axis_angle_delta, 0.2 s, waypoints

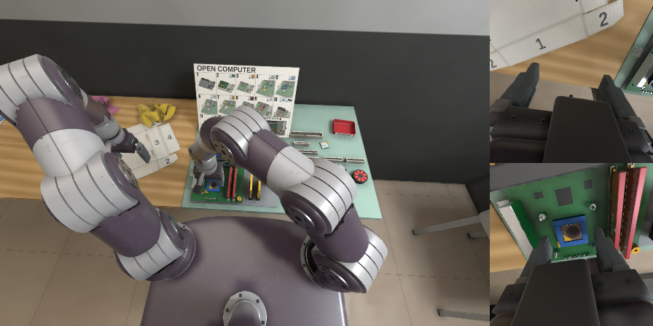R 334 149 51, 0 0 -100, -1 -100 0, 66. L 369 426 152, 1 0 -100, 0 -100 0, 94. Base. Camera 7 6 808, 48 2 -88, 5 -100 0

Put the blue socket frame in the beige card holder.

right position: 0.0 0.0 -1.5
left position: 0.0 0.0 0.0; rotation: 1.00 0.04 -0.01 0.1
base: 0.0 0.0 0.0
